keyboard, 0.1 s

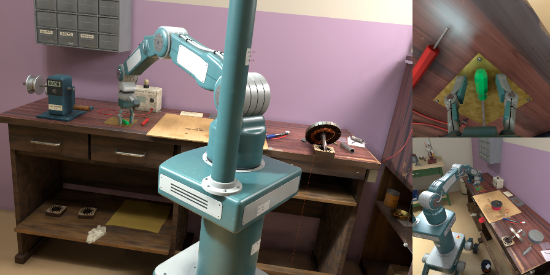R -297 422 1430, 0 100 0, -78 0 -63, 39. Base. Camera 435, 3 31 95, 100 -9 0

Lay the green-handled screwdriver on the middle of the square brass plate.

> x1
